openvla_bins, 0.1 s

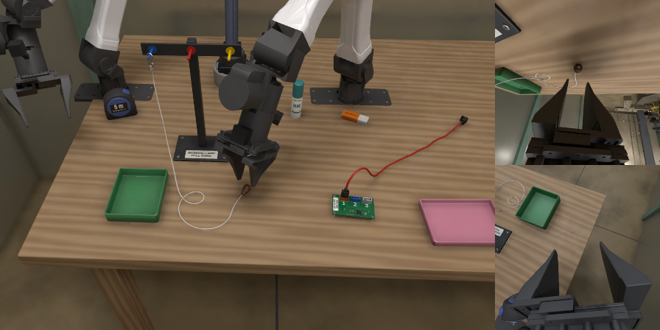R -393 -94 830, 26 96 6, -87 26 -42, 75. L 1 25 821, -29 91 31, 83 40 -39, 31. Camera 650, -1 -69 -72

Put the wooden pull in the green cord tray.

128 128 128 128 128 128 255 129 131 133 129 129 127 94
